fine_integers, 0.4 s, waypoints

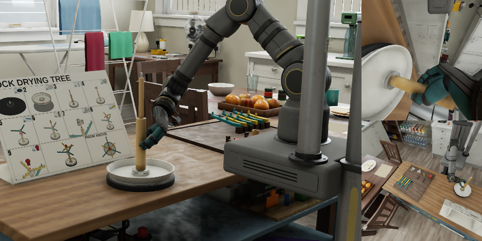R 394 269 106, 30 68 -67, -92 40 0, 26, tips 13 20 104, 18 58 105, 3 58 105. Base. Camera -724 1235 495, 69 -69 -21, -70 -71 2
39364,26930,10597,-13013,19855,5810,2553,1265,1974,10424,1776,5784,10507,306,5791,10494,0,0,0

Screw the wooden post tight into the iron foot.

39294,27006,10680,-10559,20982,4699,723,1466,4174,9740,1686,4358,10129,326,5047,10326,2,10,0
